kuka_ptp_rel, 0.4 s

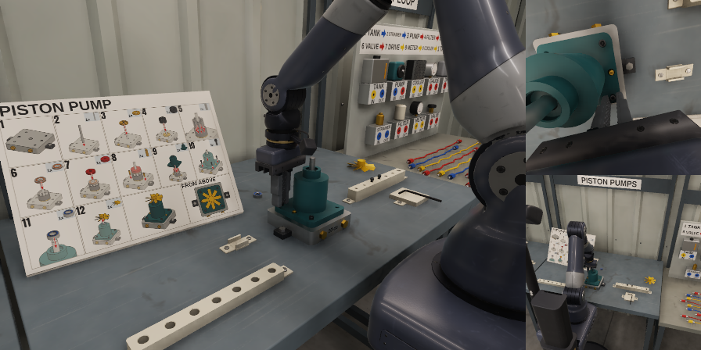R joints -7 34 101 0 45 0, 452 51 55, 0 0 -100, -12 99 0, 14. Torso joints 524. Base. Camera -19 519 352, 70 -62 -34, -66 -75 1

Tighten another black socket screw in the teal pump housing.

PTP_REL {A1 -0.57, A2 -0.29, A3 0.53, A4 0.03, A5 -0.59, A6 -45.86}
